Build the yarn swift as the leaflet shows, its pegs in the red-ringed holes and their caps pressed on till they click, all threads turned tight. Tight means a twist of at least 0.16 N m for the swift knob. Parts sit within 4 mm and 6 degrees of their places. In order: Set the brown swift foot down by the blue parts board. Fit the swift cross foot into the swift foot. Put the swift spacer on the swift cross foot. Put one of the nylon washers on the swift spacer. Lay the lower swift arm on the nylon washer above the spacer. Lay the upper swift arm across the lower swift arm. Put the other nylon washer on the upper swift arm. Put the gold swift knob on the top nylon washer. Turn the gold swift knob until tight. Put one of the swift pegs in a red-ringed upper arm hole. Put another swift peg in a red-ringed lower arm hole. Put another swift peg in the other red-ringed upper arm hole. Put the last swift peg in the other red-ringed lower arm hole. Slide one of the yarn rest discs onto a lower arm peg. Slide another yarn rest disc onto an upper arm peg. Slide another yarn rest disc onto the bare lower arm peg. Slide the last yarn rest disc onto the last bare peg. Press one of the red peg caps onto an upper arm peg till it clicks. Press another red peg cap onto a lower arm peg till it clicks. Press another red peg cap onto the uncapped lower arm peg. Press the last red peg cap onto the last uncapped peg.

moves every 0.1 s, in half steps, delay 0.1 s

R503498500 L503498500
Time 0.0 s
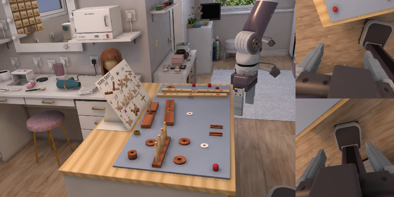C523 R627617591501600500562500578094e664500588 L576611468501600501562499579094e614499488

B503502505
B512506517
B524511532
B535516547
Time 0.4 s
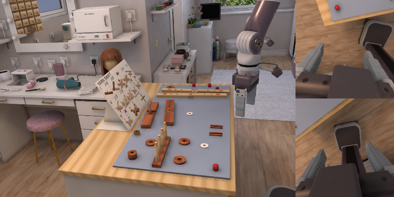C523 R623616589500600500559500580094e660500588 L576610464500600501559499581094e613499486

B543521558
B547524565
B549525568
B547524566
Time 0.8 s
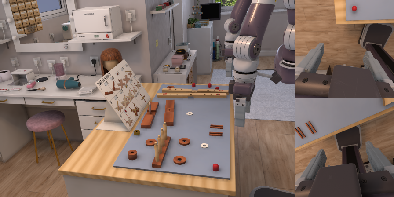C523 R592617579501600500544500590094e633500585 L568611448501600501543499590094e603499477

B542521559
B535517548
B525512534
B513506518
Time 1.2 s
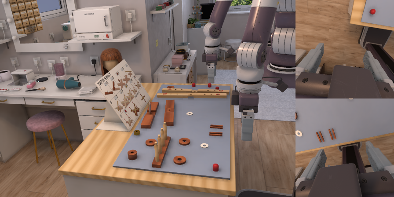C523 R568617564501600500529499596094e605500576 L566611431501600501528499596094e595498465

hold
hold
hold
hold
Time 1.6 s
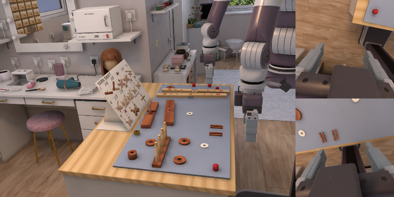C523 R567617563501600500527500596094e601500574 L567610430500600501526499597094e594498463

hold
hold
hold
hold
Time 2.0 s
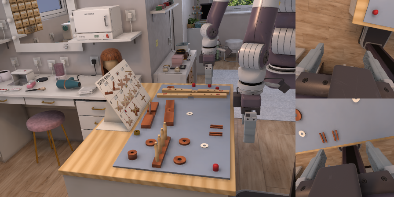C523 R566617562501600500527500596094e600500574 L566611429501600501526499597094e594499463

hold
hold
R501504502 L501504502
R501518502e500518500 L501516502e499518498
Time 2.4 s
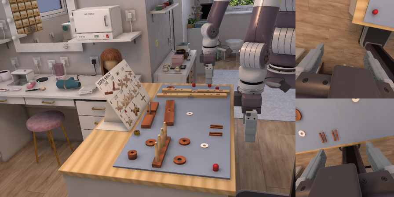C523 R566617563501600500527500596094e600500574 L566611430500600501526499597094e594499463

R501534502e500534500 L501532502e500536500
R503544500e499546498 L501544502e499546498
R503548500e496548498 L501548502e496548495
R501548502e496546498 L503548500e498546497
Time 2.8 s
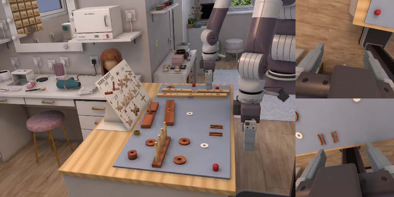C523 R566625562501600500527500596094e600507574 L566619430500600501526499597094e593505462

R501542502e497544500 L503542500e499544498
R502538503e500540500 L502538503e500540500
R504532502e503536500 L502532503e501536502
R503520500e508528501 L503520500e505530506
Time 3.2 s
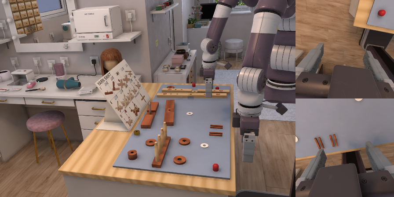C523 R566635563501600500527500596094e599517574 L566629430500600501526499597094e593515462

R501506502 L503504500
hold
hold
hold
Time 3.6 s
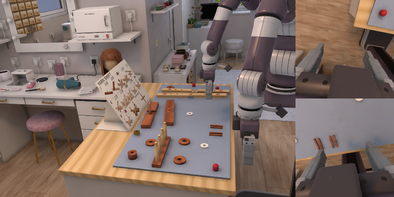C523 R566637563501600500527500596094e601520574 L566630430500600501526499597094e594518463

hold
R488502507501500502460
R472504513501502504460
R450506520502504509460
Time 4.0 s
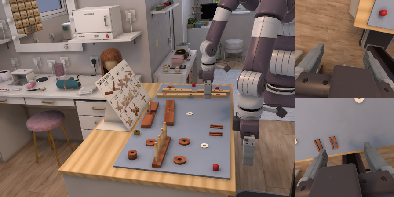C523 R564637563500600501527499596070e600520574 L566630429500600501526499597094e594518463

R430508527503504510471
R418510533504506512500
R409510535505508514500
R406508537505506514500
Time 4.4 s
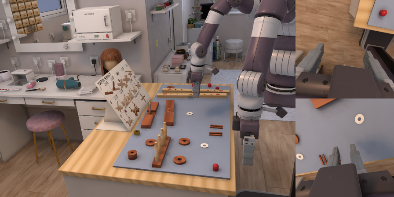C523 R548639569493600503531500595026e594525577 L566630430500600501526499597094e594518463

R404508538505506516500
R404510538505506516500
R403508537506506515500
R404510538506508515500
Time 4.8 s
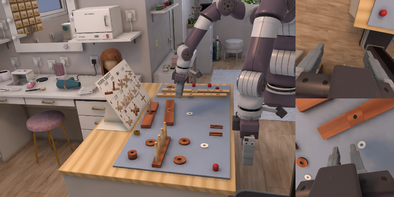C523 R526642577484598506535500594026e585533580 L566630430500600501526499597094e594518463

R404510538505508516500
R404512538506506515500
R406512537506506515500
R413512534506506515500
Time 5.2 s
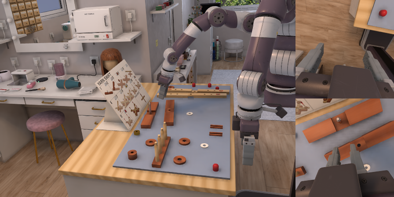C523 R505645585475596512540499592026e577546583 L566630430500600501526499597094e594518463

R425512530505506514500
R445510523506504511500
R463508515503502508500
R483504507
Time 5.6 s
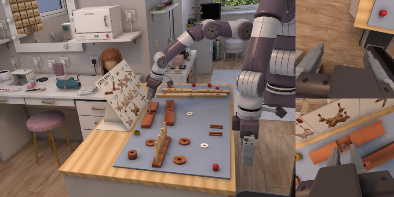C523 R491648590469594516544499590026e571560585 L566630430500600501526499597094e594518463

hold
R501498502
hold
R503500500
R502510499
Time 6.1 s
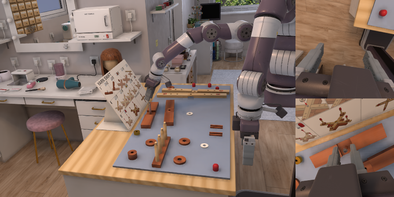C523 R489648591468593516544500590026e570563585 L566630430500600501526499597094e594518463

R503524498500500503500
R503540498
R502552499
R501552502
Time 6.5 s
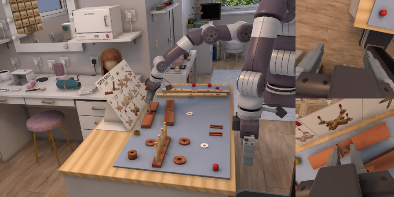C523 R489654590467593516544500590026e569567585 L566630430500600501526499597094e594518463

R501542502
R503530500
R503518500
R504508502
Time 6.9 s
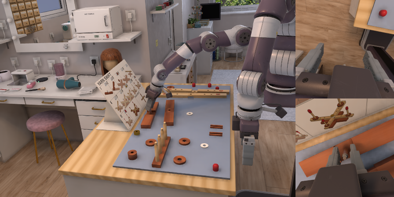C523 R489664590467593516544500590026e568575585 L566630430500600501526499597094e594518463

hold
hold
R501496502500500500474
hold
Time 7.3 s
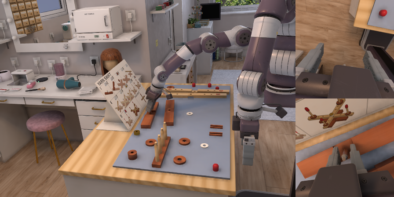C523 R489665590467593516544500590026e568576585 L566630430500600501526499597094e594518463

R503498500
hold
R503496500
R504482499
R509466498
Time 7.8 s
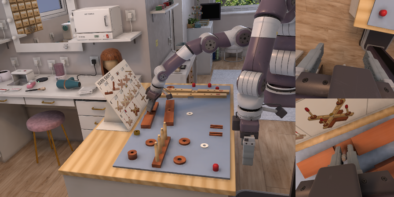C523 R489665590467593516544500590015e568576585 L566630430500600501526499597094e594518463

R526450491
R549444482
R573450471
R590464463499498498500
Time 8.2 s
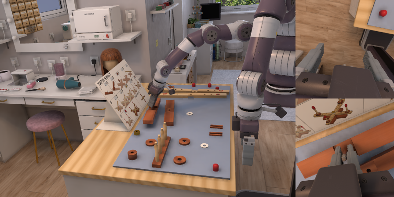C523 R494656588466593516544500590015e571562584 L566631430500600501526499597094e594518463

R596478462
R598488460
R599496459
R599502459
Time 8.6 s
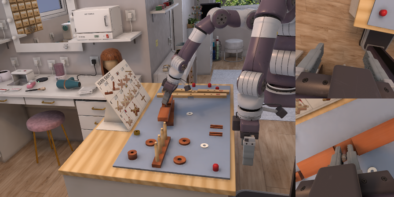C523 R513651580466593516543501590015e580546579 L566630430500600501526499597094e594518463

R599508459500498497500
R599514459
R599520459
R596524462
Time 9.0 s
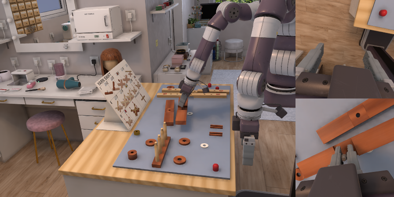C523 R534652571466593516542500591015e591541573 L566630430500600501526499597094e594518463

R581530468e538512477
R564534475499498498500
R538534487
R516528495 L501498502
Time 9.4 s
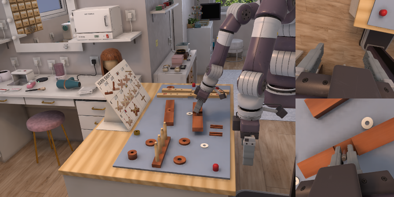C523 R551659564467593516542500591015e600544568 L566631430500600501526499597094e594519463

R507524500
R503516500
hold
hold
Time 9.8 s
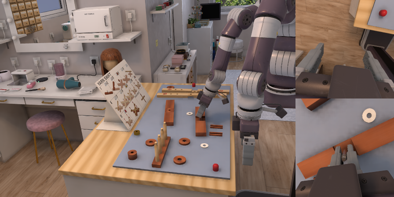C523 R553664563467593515542500591015e600548567 L566630430500600501526499597094e594519463

hold
R501498502
hold
hold
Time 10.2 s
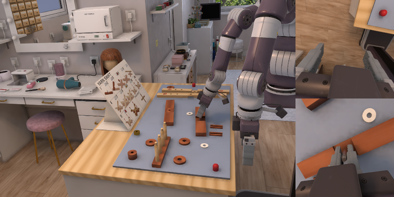C523 R553664563467593515542500591015e600548567 L566631430500600501526499597094e594519463

hold
R501500502500500500510
R501500502500500500508
hold
R501498502
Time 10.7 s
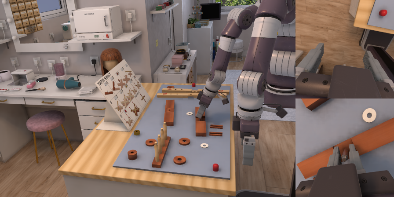C523 R553665563467593515542500591023e600548567 L566631430500600501526499597094e594519463

hold
R503486500
R503470500
R501450502
R501436502
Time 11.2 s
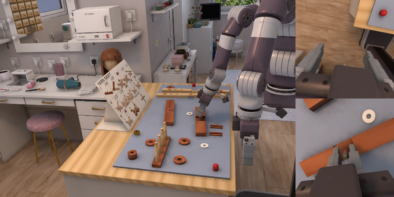C523 R553661563467593515542500591023e601545567 L566631430500600501526499597094e594519463

R499438506500504500500
R494452512499508498540
R487472522499516496540
R478488531497524492530
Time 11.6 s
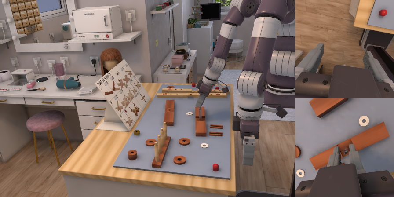C523 R552649564467593515544501590034e603535569 L567631430500600501526499597094e594519463

R471496539494530492500
R469502543494534492500
R469506543494536492500
R469510543494536492500
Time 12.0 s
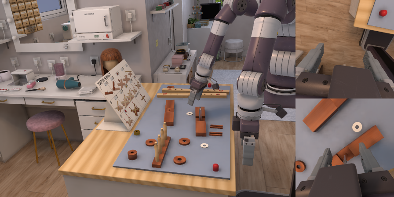C523 R546648571477596518562500578064e595534572 L566631430500600501526499597094e594519463

R469512543492534493500
R469512543492534493500
R468514544494536495500
R468516541492536496500
